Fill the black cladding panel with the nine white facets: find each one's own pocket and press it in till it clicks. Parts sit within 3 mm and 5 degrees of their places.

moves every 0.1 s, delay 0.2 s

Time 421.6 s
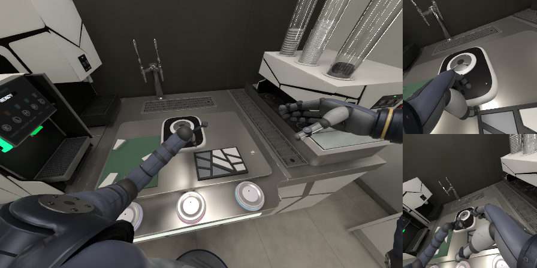C544 R562557315413547513515502599096t515488623i521606624m504606625r487607622l472604602e616603245 L487648384527595514544501410032t515485625i515421625m506456574r490460566l479461559e431624296

L446499504501487499500
L446499504501487499500
L446499504501487499500e477493490
L446500504501487499500
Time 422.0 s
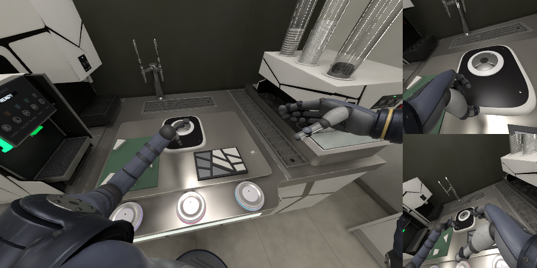C544 R562557315413547513515502599096t515488623i521606624m504606625r487607622l472604602e616603245 L464647386526594520560501420032t515485625i515421625m506456574r490460566l479461559e420622291

L446500505501488499500
L446501505500488499500
L445501504500487500500
L446502504501487500500
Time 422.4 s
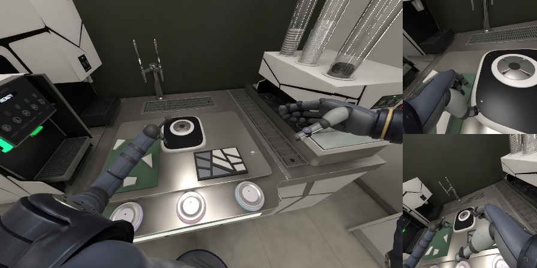C544 R562557315413547513515502599096t515488623i521606624m504606625r487607622l472604602e616603245 L441647388524594526573500432032t515485625i515421625m506456574r490460566l479461559e412619287

L447503504502487500500e487493495
L446503504501487500500
L446503504501487499500
L446504504501487499500
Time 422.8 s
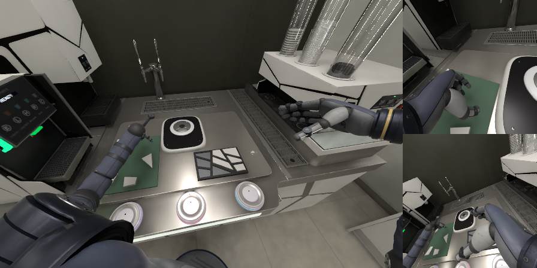C544 R562557315413547513515502599096t515488623i521606624m504606625r487607622l472604602e616603245 L417648391519593531585500447032t515485625i515421625m506456574r490460566l479461559e406617285

L447505504502488500500
L447506505502488500500e494492505
L447508504501487500500e495491508
L447510504501487500500e498492511
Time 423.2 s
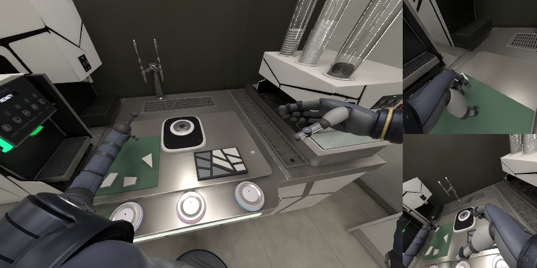C544 R562557315413547513516502599096t515488623i521606624m504606625r487607622l472604602e616603245 L394650393515592536593500463032t515485625i515421625m506456574r490460566l479461559e404614286

L451514504501487500500e502494513
L465514503501490501500e504496512
L481513502501493501500e505499509
L493508501501496501500e504500504
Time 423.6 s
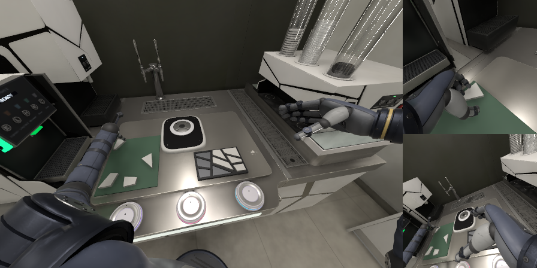C544 R562556315413547513516502599096t515488623i521606624m504606625r487607622l472604602e617603245 L372655395508592539598499481032t515485625i515421625m506456574r490460566l479461559e404611291

hold
L501500500
hold
L500501500
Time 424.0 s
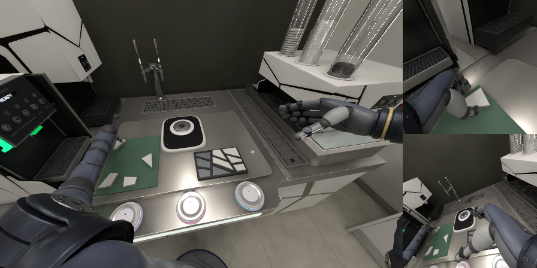C544 R562557315413547513515502599096t515488623i521606624m504606625r487607622l472604602e616603245 L369658395506591540599500486032t515485625i515421625m506456574r490460566l479461559e405611292

L500508500
L500515500t500494500i500504500
L501516500500500499500i500505500
L501512500t500494500i500505500
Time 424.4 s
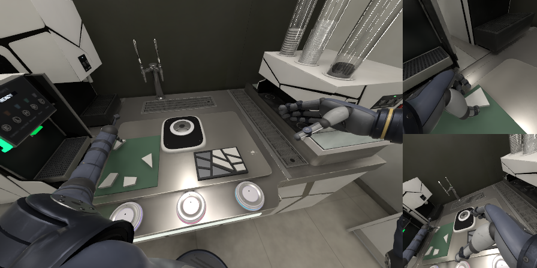C544 R562557315413547513515502599096t515488623i521606624m504606625r487607622l472604602e616603245 L369660395506591540599500486031t515485625i515421625m506456574r490460566l479461559e406611292

L500508499t500495500i500505500
Lt500499500i500505500
Li500505500
L500501500t500495499i500504499m500500499
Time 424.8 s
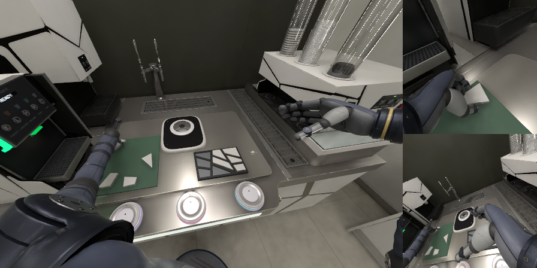C544 R562557315413547513515502599096t515488623i521606624m504606625r487607622l472604602e616603245 L369665395506591540599500485023t515479625i515427626m506456574r490460566l479461559e407612293

Lt500489498i500507498m500500497r500500498l500500498
Lt501485497i501510498r500500497l501500497
L500497500i501511498m500500497
L500493500i502512498m500500497r500500497l501499497
L499486500i502513497m500500497r500500497
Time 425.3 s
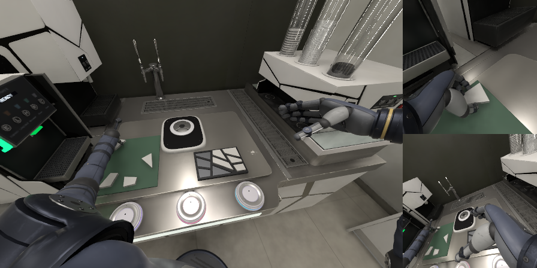C544 R562557315413547513515502599096t515488623i521606624m504606625r487607622l472604602e616603245 L369665395506591540599500486020t515478625i515428625m507456572r490460564l479461557e407612293

L500483500t501487497m500500497l500500498
L500488500m500500497r500500497l500500498
L500495500i501513497m500500497l500500498
Lm500500497r500499497l500499498
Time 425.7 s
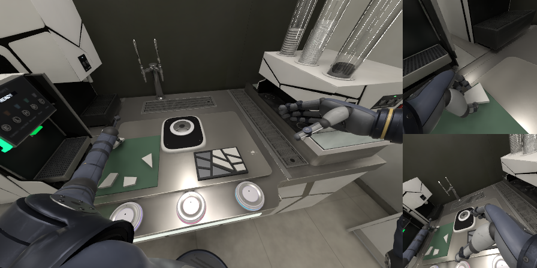C544 R562557315413547513515502599096t515488623i521606624m504606625r487607622l472604602e617603245 L369660395506591540599499486020t515477624i516428625m507456568r490460560l479460554e406611292

Lm500500497l500499498
hold
Lm500499498r499499499l500499499
L506494498500502500500
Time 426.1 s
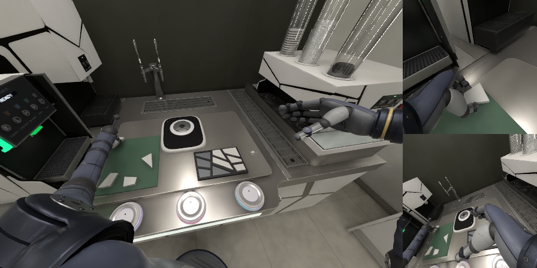C544 R562557315413547513515502599096t515488623i521606624m504606625r487607622l472604602e616603245 L369659395506591540599499486020t515477624i515428625m507456564r491459557l479459552e406611292

L517485497500507500500
L530480495500511500500r500499499
L543482493500514500500
L552486491500517500500e493505480
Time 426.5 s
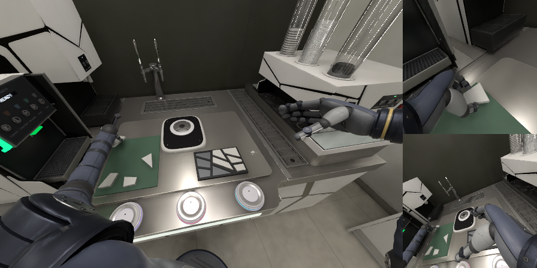C544 R562557315413547513515502599096t515488623i521606624m504606625r487607622l472604602e616603244 L376654394510591540597500477021t515477624i515428625m507455563r490458556l478458551e404612288

L555490491500517500500e494504483
L555493492500517500500
L556495492500517499500
L556495492500518499500
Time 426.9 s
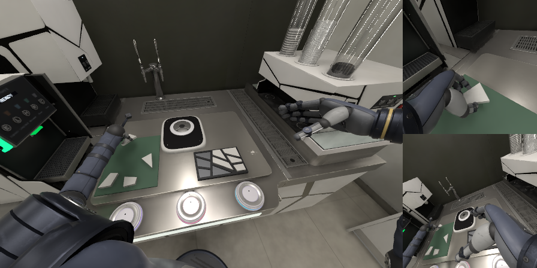C544 R562557315413547513515502599096t515488623i521606624m504606625r487607622l472604602e616603245 L399649390518591536589501454020t515477624i515428625m507455563r490458556l478458551e402615281

L556496492500518500500
L556497492500517500500e502502498
L556499491500517499500e503502500
L555499492500517499500e505503502
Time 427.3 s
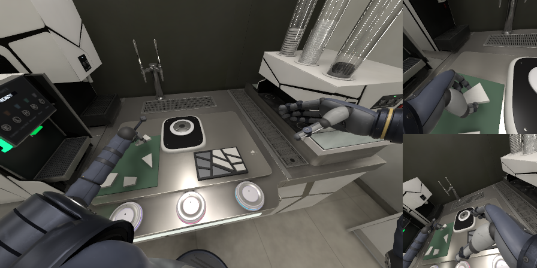C544 R562557315413547513515502599096t515488623i521606624m504606625r487607622l472604602e616603245 L423648386527591531575501434020t515477624i515428625m507455563r490458556l478458551e403617279

L555500492500517500500e507504505
L556500492500517500500e509504507
L556501492500517499500e511505508
L556501492500517499500e513505510
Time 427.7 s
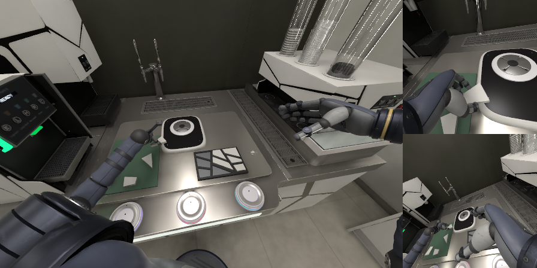C544 R562557315413547513515502599096t515488623i521606624m504606625r487607622l472604602e616603245 L447648382533591523556501417020t515477624i515428625m507455563r490458556l478458551e406618280

L555502492500517500500e514505511
L555503492500517500500
L556504492500517499500
L556506492500517499500
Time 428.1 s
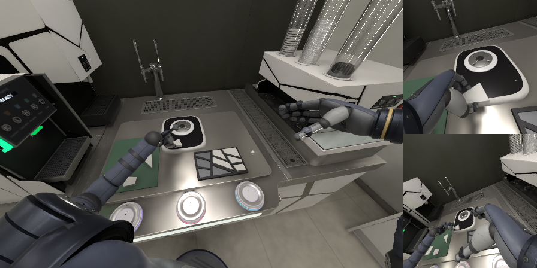C544 R562557315413547513516502599096t515488623i521606624m504606625r487607622l472604602e616603245 L471649379538591514534500406020t515477624i515428625m507455563r490458556l478458551e412621285

L555507492500517500500
L554510492500517500500
L554514493500516499500
L544516494500514499500
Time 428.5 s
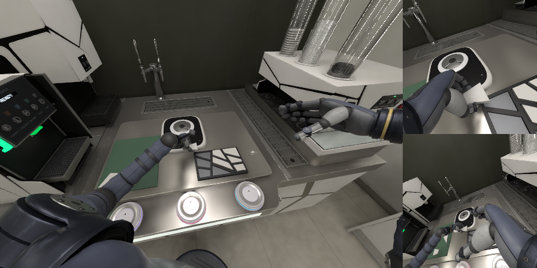C544 R562557315413547513516502599096t515488623i521606624m504606625r487607622l472604602e616603245 L495652375540591504509500400020t515477624i515429625m507455563r490458556l478458551e422624290

L527516496501512500500
L512512498500508500500
L503506499
L500501500500500499500
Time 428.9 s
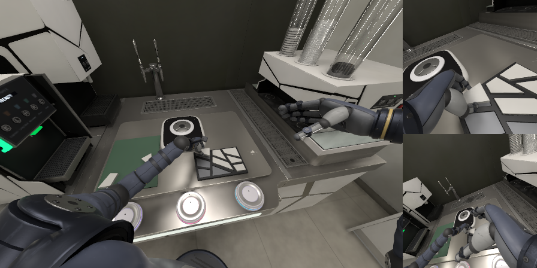C544 R562557315413547513516502599096t515488623i521606624m504606625r487607622l472604602e616603245 L508659373540591497492500400020t515477624i515429625m507455563r490458556l478458551e429625293

hold
hold
L500503499501500499500
L499506499
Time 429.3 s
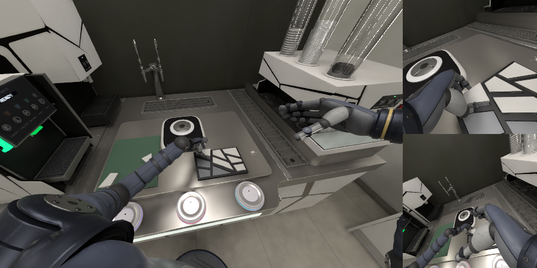C544 R562557315413547513515502599096t515488623i521606624m504606625r487607622l472604602e616603245 L508659373541591497491500400020t515477624i515429625m507455563r490458556l478458551e429625293

L499508499501499499500
L499506500
L500505500t500487497
L500503500t500490498i502510498
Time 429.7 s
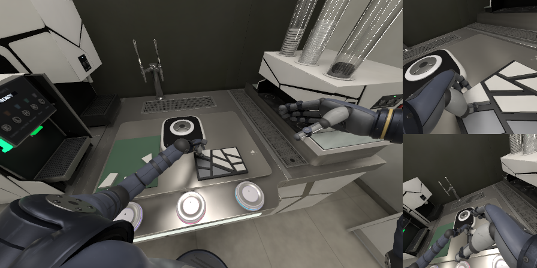C544 R562557315413547513515502599096t515488623i521606624m504606625r487607622l472604602e616603245 L508662373542591498492502400020t515477624i515429625m507455563r490458556l478458551e429626291

L500502500t500497500i500503500
L500501500t501501500i500499500
Lt501502500i500498500
Lt500503500i500497500
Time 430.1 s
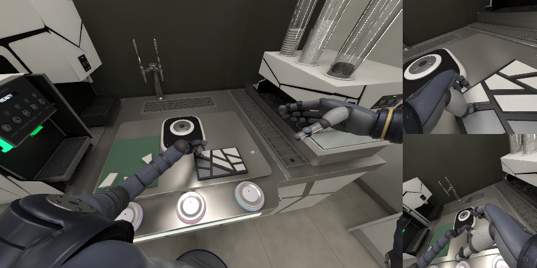C544 R562557315413547513515502599096t515488623i521606624m504606625r487607622l472604602e616603245 L508663373542591498492502400022t515478625i515427626m507455563r490458556l478458551e429626291

Lt500502500
Li500499500
hold
Lt500501500m500501502r500501502l500501501
Lm500501505r500500503l501502502
Lm500500506r500501504l501503503
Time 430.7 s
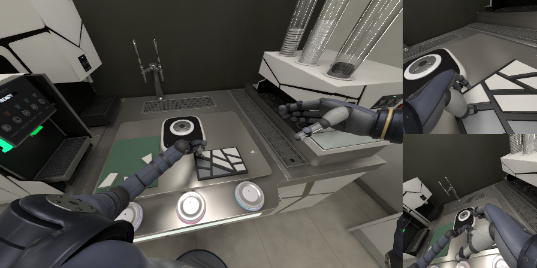C544 R562557315413547513515502599096t515488623i521606624m504606625r487607622l472604602e616603245 L508663373542591498492502400026t515481625i515425625m507455563r490458556l478458551e429626291

Lm500500506r500503504l500501505
L500499500m500500506r500501505
L500494500r500500504l500500503e496496504
L500488500t500495500i500504500m500500504r500499504l501500503e495495505
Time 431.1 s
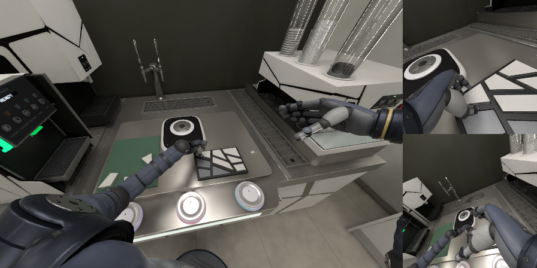C544 R562557315413547513515502599096t515488623i521606624m504606625r487607622l472604602e616603245 L508663373542591498492502400026t515481625i515425625m507456570r490460561l478461556e429626291

L500489501t500488500i500512500r500500503e498497504
L500493501t500488500i500512500
L500498501t500494500i500507500
L500501500t500495499i500506499m500500499r500500499
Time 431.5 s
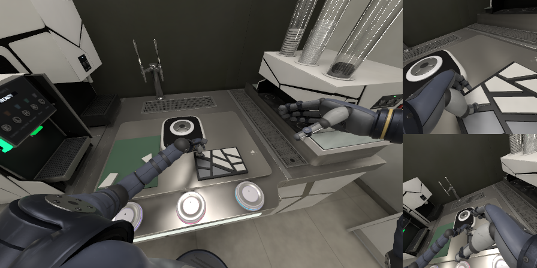C544 R562557315413547513515502599096t515488623i521606624m504606625r487607622l472604602e616603245 L508659373542591498492502400015t515474625i515432626m507456574r490460566l479461559e428625293

L500504500t500498500i500504500m499500500r499500500
L500506500t500499499i500503499r499500500
L500506500t500494498i501506498m500500499r500500499l500500499
L500505500t500499500i500502500m501500500r501500500l500500501
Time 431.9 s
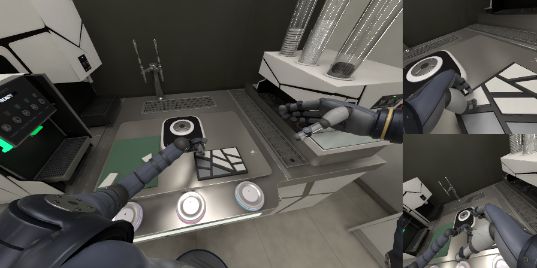C544 R562557315413547513515502599096t515488623i521606624m504606625r487607622l472604602e616603245 L508660373542591498492502400005t515468624i515440625m506456574r490460566l479461559e428625293

L500504500t500495499i501505499m500500499r500500499l500500499
Lt500492498i501508498m500500497r500500497l500500497
Lt501489497i502510496l501500497
Lt500491498i501506498m500500497r500500497l501499497
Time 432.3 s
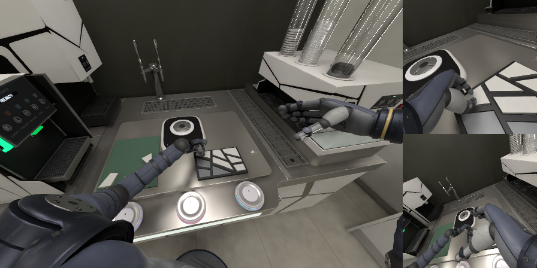C544 R562557315413547513515501599096t515488623i521606624m504606625r487607622l472604602e616603245 L508661373543590498492502400000t516465623i516445624m506456574r490460565l479461559e429625293

L498500500t498506503i498491503m500500502r500500502l500500502
L490490497500495499500t498507503i498491503r500500502
L479480493500490499500t498512502i498489502l500500502
L465477487500486498500t499515500i499485500m500500502r500500502l500500502
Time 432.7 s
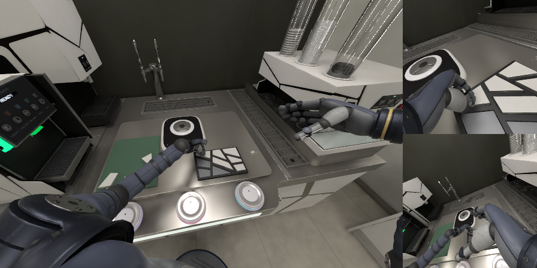C544 R562557315413547513515502599096t515488623i521606624m504606625r487607622l472604602e616603245 L508661373542591499493502400000t516462624i516445624m506456572r490460564l479460557e427625291

L454480482500484498500t500520499i499479500m500500501
L447485480500483498500t501518500i500481500
L446489480500482498500t500511500i500488500
L446492480500482498500t500505500
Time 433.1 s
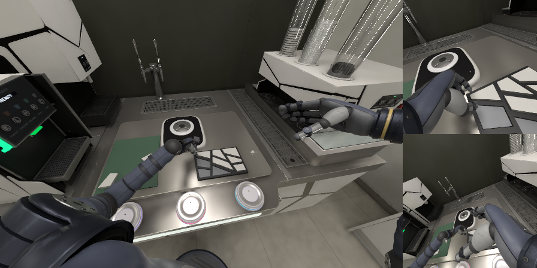C544 R562557315413547513515502599096t515488623i521606624m504606625r487607622l472604602e616603245 L492652367544589508514502401026t515482625i515425626m506456574r490460566l478461560e416625280

L446494480500482499500
L445495480500482499500
L445496479500482499500e479491460
L445498479500483498500
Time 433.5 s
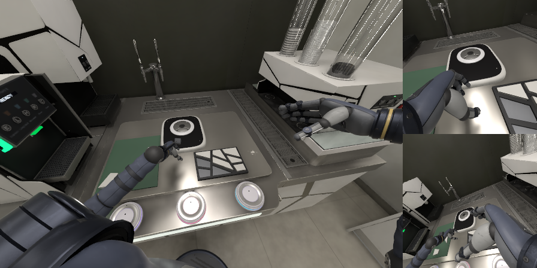C544 R562557315413547513515502599096t515488623i521606624m504606625r487607622l472604602e616603245 L469649359543588520540501408038t515489625i515417625m506456574r490460566l478461560e405623264

L445499480501483498500
L445500480501482499500
L446501480501482499500
L446502480501482499500e501493461
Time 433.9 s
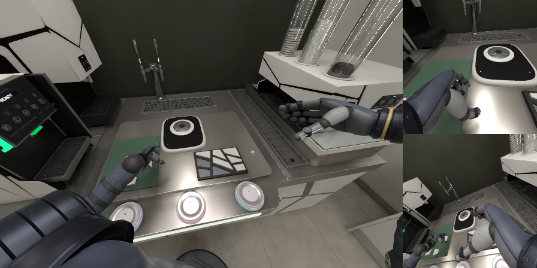C544 R562556315413547513515502599096t515488623i521606624m504606625r487607622l472604602e617603245 L445647351539586531561501421038t515489625i515417625m506456574r490460566l478461560e400619246

L446503480501482499500e503493464
L446504480501482499500e507495467
L446505480501482499500e509496470
L447507480502482500500e510497474
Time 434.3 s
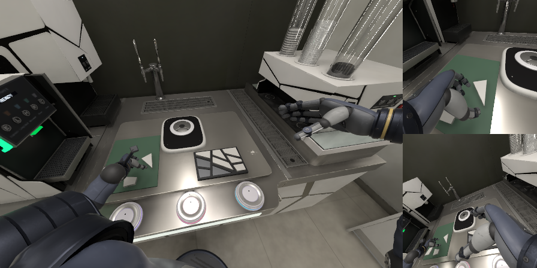C544 R562557315413547513515502599096t515488623i521606624m504606625r487607622l472604602e616603245 L422648344531585542580500440038t515489625i515417625m506456574r490460566l478461560e401616230

L448509481502482500500
L448513481501482499500
L452516482501482499500
L466518487501485500500
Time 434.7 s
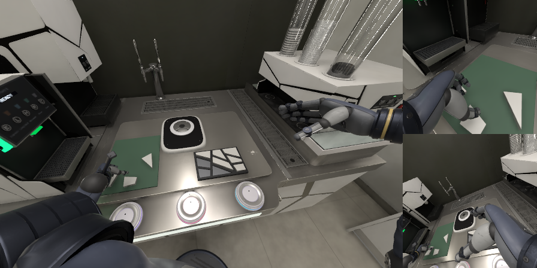C544 R562556315413547513515502599096t515488623i521606624m504606625r487607622l472604602e616603245 L398651336520584551593500463038t515490625i515417625m506456574r490460566l478461560e406616220

L482517493501490500500e513509499
L493510498501495500500e507505501
Le503502501
L501500500500499501500
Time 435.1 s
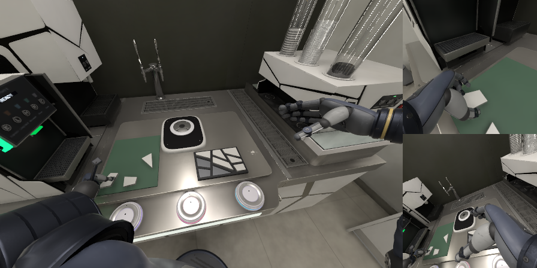C544 R562556315413547513515502599096t515488623i521606624m504606625r487607622l472604602e616603245 L386658331511583555598499480038t515490625i515417625m506456574r490460566l478461560e411619219

hold
hold
L500500500
hold
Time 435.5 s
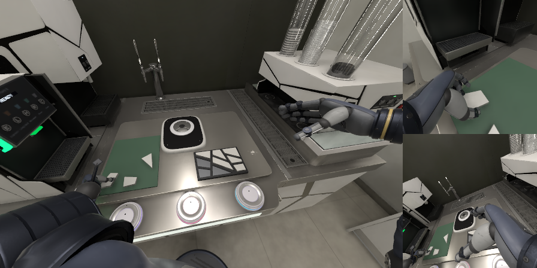C544 R562557315413547513515502599096t515488623i521606624m504606625r487607622l472604602e616603245 L385659331510583555598500482038t515490625i515417625m506456574r490460566l478461560e412620219

L499500501
hold
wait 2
L500508500
L500515500t500495500i500504500
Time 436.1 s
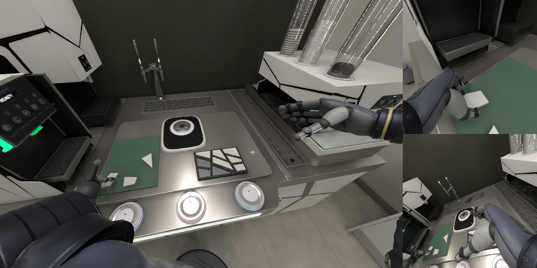C544 R562557315413547513515502599096t515488623i521606624m504606625r487607622l472604602e616603245 L385659331510583555598500482038t515490625i515417625m506456574r490460566l478461560e411620219

L501516500t500494500i500505500
L500512500i500505500
L500507500t500496500i500505500
L500503499t500501500i500505500
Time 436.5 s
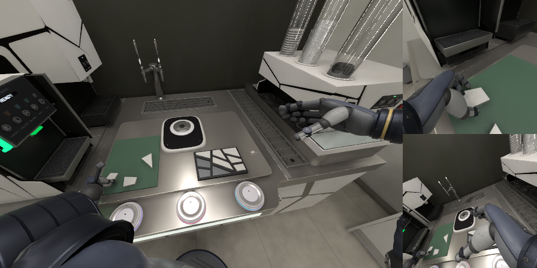C544 R562557315413547513515502599096t515488623i521606624m504606625r487607622l472604602e616603245 L385664331510583555598500481031t515485625i515421625m506456574r490460566l478461560e414621220

L500501499i500505500
Lt500498500i500502500
Lt501492499i501507499m500500498r500500498l501500498
L500500500t501487498i501511498m500500497r500500497
L500497500t500487498i501513498m500500497r500500497l501500497e494496500
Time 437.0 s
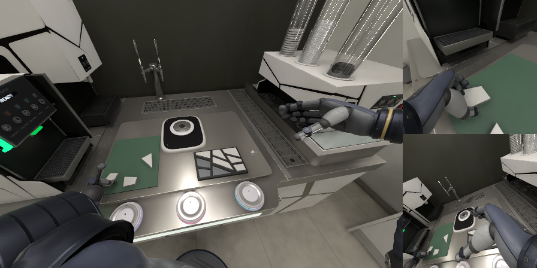C544 R562557315413547513515502599096t515488623i521606624m504606625r487607622l472604602e616603245 L385665331510583555598500482029t515484625i515425626m506456574r490460566l478461559e414622220

L500493500t500486498i501514497m500500497r500500497e493495499
L500487500m500500497r500500497l501500498e493495499
L500483500m500500497r500500497l501500498e494496499
L500487500t501486498m500500497r500500497l500500498e495497500
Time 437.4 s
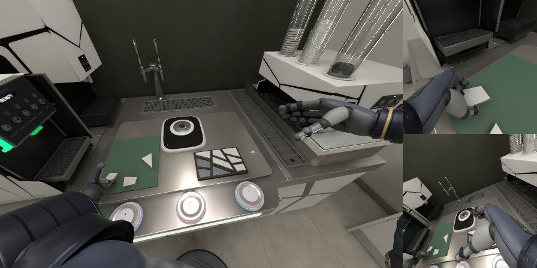C544 R562557315413547513515502599096t515488623i521606624m504606625r487607622l472604602e616603245 L385663331510583555598500482027t515483624i515426625m506456570r490460562l479461556e412620219

Le498499500
Lm500500497r500499497l500500498
hold
L502498500500501499500m500500497l500499498
